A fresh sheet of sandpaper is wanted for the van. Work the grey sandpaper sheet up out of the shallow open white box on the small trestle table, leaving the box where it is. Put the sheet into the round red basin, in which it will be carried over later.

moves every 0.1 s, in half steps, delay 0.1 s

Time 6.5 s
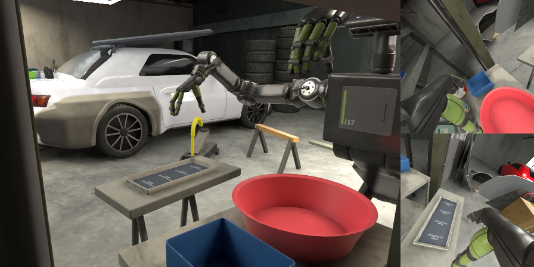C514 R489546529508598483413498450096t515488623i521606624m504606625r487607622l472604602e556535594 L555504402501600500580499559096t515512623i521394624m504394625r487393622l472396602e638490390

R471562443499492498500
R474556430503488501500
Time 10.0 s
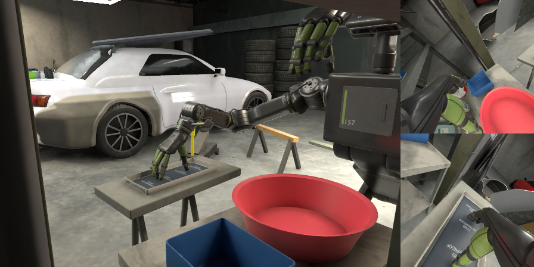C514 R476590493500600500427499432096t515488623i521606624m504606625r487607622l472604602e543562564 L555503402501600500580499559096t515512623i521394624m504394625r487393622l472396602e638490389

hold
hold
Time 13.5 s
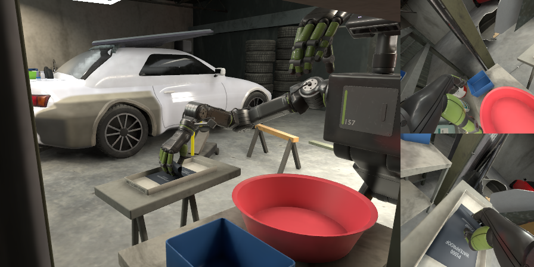C514 R479590495499600499427499432000t519555616i520565625m504565624r488563622l472564609e544561567 L555503402501600500580499559096t515512623i521394624m504394625r487393622l472396602e638490390

R505506502t500508497i500484495m501493498l500498500
R505504502t499505499i499486496m500494498r500498500
R504500500t498502500i499488496
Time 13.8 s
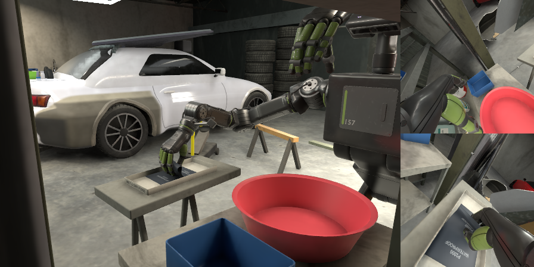C514 R479590495499600499427499432000t519554616i521565625m504565625r488562622l472564609e544561567 L555504402501600500580499559096t515512623i521394624m504394625r487393622l472396602e638490390

R504498500t498500501i500488497m500495499l501499500
R503490501t498498502i500489497r500498499
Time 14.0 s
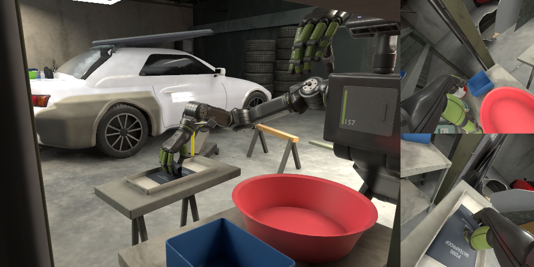C514 R479590495500600499427499432000t519554617i521565625m504564625r488561622l472562609e544561567 L555504402501600500580499559096t515512623i521394624m504394625r487393622l472396602e638490390

R503480501t498498502i500490497
R504466498l500499500
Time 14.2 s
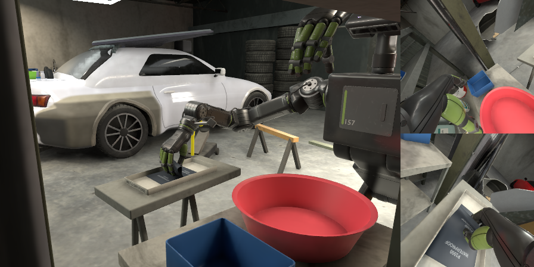C514 R479590495500600500427500432000t519554617i521565626m504564625r488561622l473562609e544561567 L555504402501600500580499559096t515512623i521394624m504394625r487393622l472396602e638490390

R504454498r500498500
R502440499l500499500
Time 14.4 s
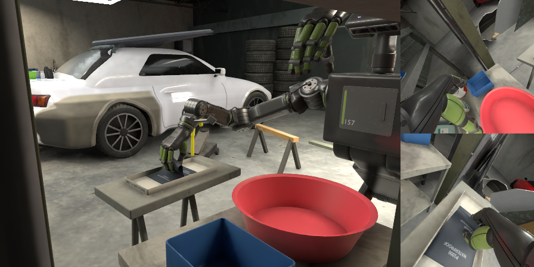C514 R479587495500600500427500432000t518551619i521563625m504562625r488560622l473562609e543560567 L555504402501600500580499559096t515512623i521394624m504394625r487393622l472396602e638490390

R500428500t499501500l500499500
R501420497502500499500
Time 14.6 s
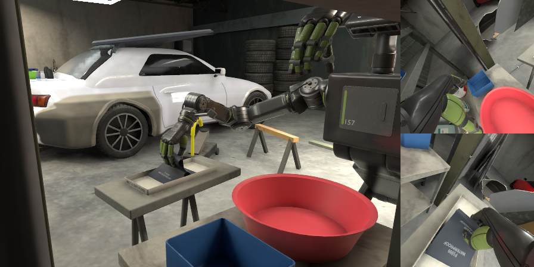C514 R479581495500600500427500432000t518550620i521562625m504562625r487559622l473561609e542558566 L555504402501600500580499559096t515512623i521394624m504394625r487393622l472396602e638490389

R506420493
R509428491
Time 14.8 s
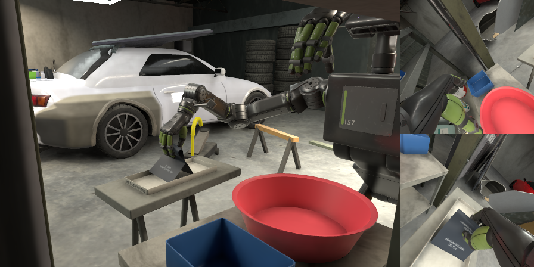C514 R479575495500600500427500432000t518549620i521562625m504562625r487559622l473560609e540555564 L555504402501600500580499559096t515512623i521394624m504394625r487393622l472396602e638490389

R513442490r500499500
R511460490
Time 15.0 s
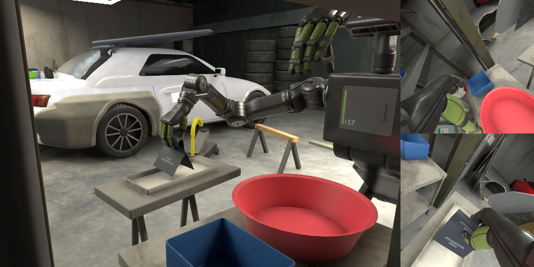C514 R480565494501600501427501432000t518549621i521561625m504561625r487559622l473560609e538552562 L555504402501600500580499559096t515512623i521394624m504394625r487393622l472396602e638490389

R506482495
R504494498
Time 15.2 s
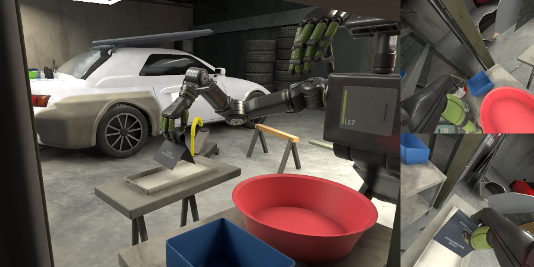C514 R481560493501600501427501431000t518549621i521561625m504561625r487558622l473560609e537551560 L555504402501600500580499559096t515512623i521394624m504394625r487393622l472396602e638490389

hold
Rl500499500
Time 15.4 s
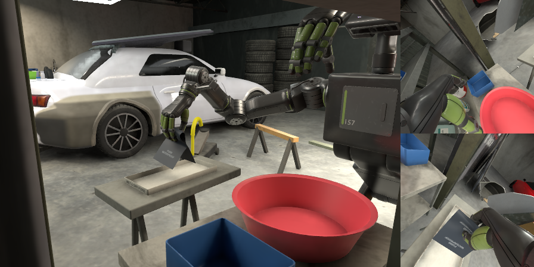C514 R481560493501600501427501432000t518549621i521561625m504561625r487558622l473560609e537550560 L555504402501600500580499559096t515512623i521394624m504394625r487393622l472396602e638490390

hold
hold
hold
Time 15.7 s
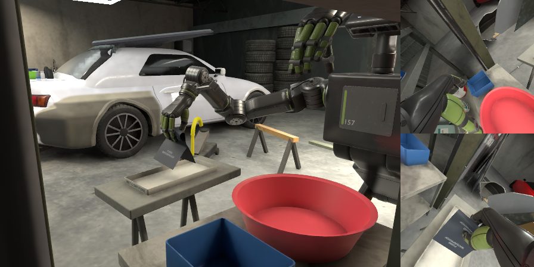C514 R481560493501600501427501432000t518549621i521561625m504561625r487558622l473559609e537551560 L555504402501600500580499559096t515512623i521394624m504394625r487393622l472396602e638490390

R518484483500498500500
R538472462500494500500
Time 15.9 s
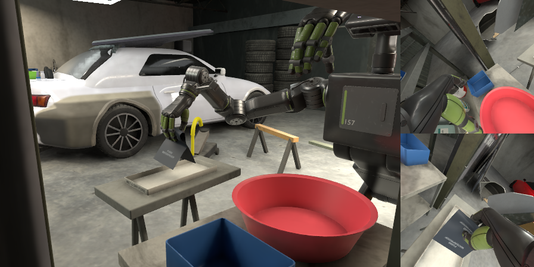C514 R481560493501600501427501432000t518549621i521561625m504561625r487558622l473559609e537551560 L555504402501600500580499559096t515512623i521394624m504394625r487393622l472396602e638490389

R553468449500492500500
R562470440500490500500
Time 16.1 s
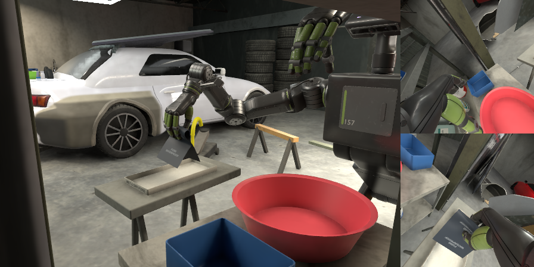C514 R486557488501600500429501430000t517549621i521561625m504561625r487558622l473559609e536550558 L555504402501600500580499559096t515512623i521394624m504394625r487393622l472396602e638490389

R571474431500490500500
R577480424500488500500
